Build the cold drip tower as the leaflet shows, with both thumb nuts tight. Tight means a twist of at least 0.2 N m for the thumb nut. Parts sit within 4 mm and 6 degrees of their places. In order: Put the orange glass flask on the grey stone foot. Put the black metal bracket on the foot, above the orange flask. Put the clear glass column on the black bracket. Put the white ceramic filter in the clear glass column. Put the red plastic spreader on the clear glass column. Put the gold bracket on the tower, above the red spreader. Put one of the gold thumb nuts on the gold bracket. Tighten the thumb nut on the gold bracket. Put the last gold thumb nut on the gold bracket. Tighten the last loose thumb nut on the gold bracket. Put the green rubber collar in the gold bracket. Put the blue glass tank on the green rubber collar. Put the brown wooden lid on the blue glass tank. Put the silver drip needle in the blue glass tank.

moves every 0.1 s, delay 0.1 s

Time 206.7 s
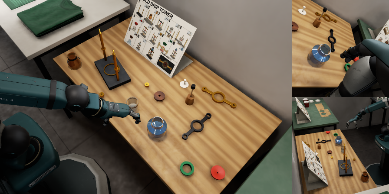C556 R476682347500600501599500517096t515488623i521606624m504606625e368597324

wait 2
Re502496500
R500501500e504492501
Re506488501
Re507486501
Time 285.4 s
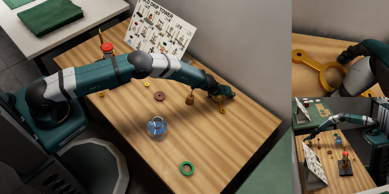C556 R595737414503598519600496505089t515496625i524598626m506600626e494639379

R500499502489486498500
R499500502489486498500
R499500503490486497500
R499500503490486497500
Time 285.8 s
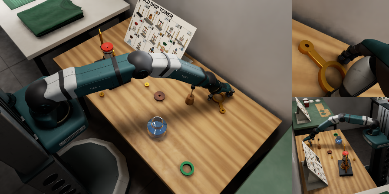C556 R595737414505600503596494526088t515496625i524598626m506598626e494640380

R499500502490486497500
R499501502490486497500
R499500502490487498500
R499500501491488498500
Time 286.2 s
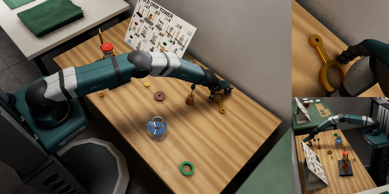C556 R595737415511599489588496547088t515496625i524598626m506598626e494641381

R500500501493491498500
R500500501495494499500
R500500500497497499500
hold
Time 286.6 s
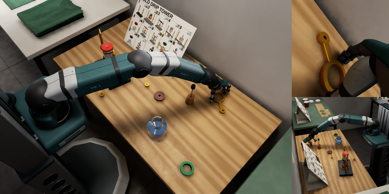C556 R595737415515597480581500559088t515496625i524598626m506598626e493641382

R499500500500500500500
hold
hold
Rt500511500i500489500m500489500
hold
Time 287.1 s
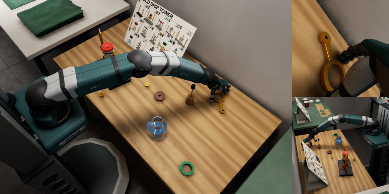C556 R595737415516597479580500560088t515496625i524598626m506598626e493641382

Rt500510500i500489500m500489500
Rt499509500i500489500m500489500
Rt499500500i501500500m500500499
Rt500504500i501500500m500500499
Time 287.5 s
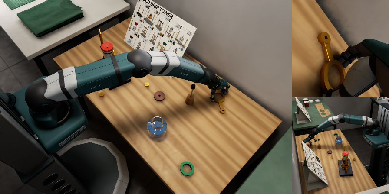C556 R595737415516597479580500560065t515506625i523587626m506586626e493641382

Rt501509500i500499500m500498499
Rt501511500i500497500m500496500
Rt500512500i500494500m500493500
Rt500511499
Rm500493499
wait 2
R500501499501502502500
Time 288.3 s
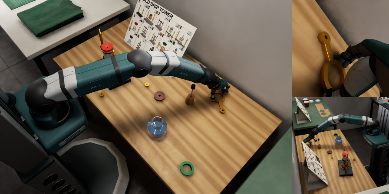C556 R595737415516597479580499560063t516508624i524586625m506586625e493641382

R500501499503505503500
R500501499506509504500
R501501498508512505500
R501501497509514506500
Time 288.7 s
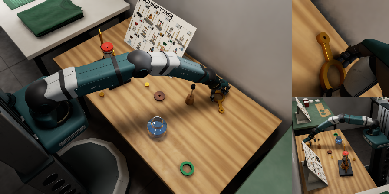C556 R595737415511598483584499554063t515508624i524586625m506585625e493641382

R501500497510515505500
R501500497510515504500t503511500i498494500
R501500497510515504500
R501501498509514503500
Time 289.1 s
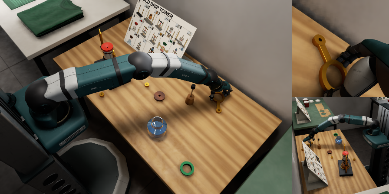C556 R595737415502600496594499534063t514508624i524586626m506585625e494642380

R501501498508512502500
R500500499506509501500
R500500499504506501500
hold
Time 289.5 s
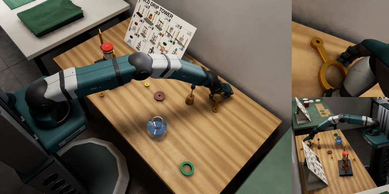C556 R595737414499600509599500517063t516508624i523586626m506585625e494642380

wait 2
Rt501519498i499491499m500492499
Rt501526497i499487499m500488499
Rt501527496
Rt501528496i499485499m500486498
